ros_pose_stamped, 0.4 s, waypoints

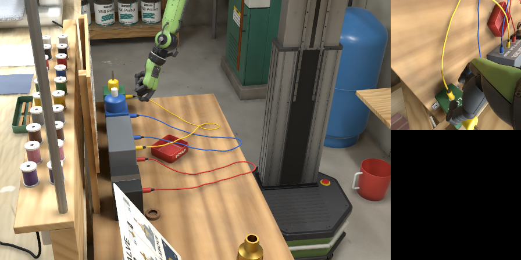R 52 -701 77, -35 -69 -63, 83 8 -55, 30, tips 16 16 107, 16 78 107, 6 44 74, -10 41 66. Base. Camera 1710 -717 949, -84 12 -53, 13 99 2
pose: {position: {x: 0.0520, y: -0.7007, z: 0.0773}, orientation: {x: 0.530, y: 0.732, z: -0.423, w: 0.065}}
gripper: {position: 0.0297}
thumb: {thumb_x: 0.0156, thumb_y: 0.0160, thumb_z: 0.1069}
index: {index_x: 0.0159, index_y: 0.0777, index_z: 0.1074}
middle: {middle_x: 0.0062, middle_y: 0.0436, middle_z: 0.0743}
ring: {ring_x: -0.0100, ring_y: 0.0407, ring_z: 0.0656}
base: {forward: 0.0000, left: 0.0000, turn_left: 0.000}

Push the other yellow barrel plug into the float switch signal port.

pose: {position: {x: 0.0444, y: -0.6328, z: 0.1439}, orientation: {x: 0.522, y: 0.605, z: -0.601, w: 0.034}}
thumb: {thumb_x: 0.0152, thumb_y: 0.0159, thumb_z: 0.1068}
index: {index_x: 0.0160, index_y: 0.0778, index_z: 0.1074}
middle: {middle_x: 0.0065, middle_y: 0.0440, middle_z: 0.0742}
ring: {ring_x: -0.0100, ring_y: 0.0407, ring_z: 0.0657}
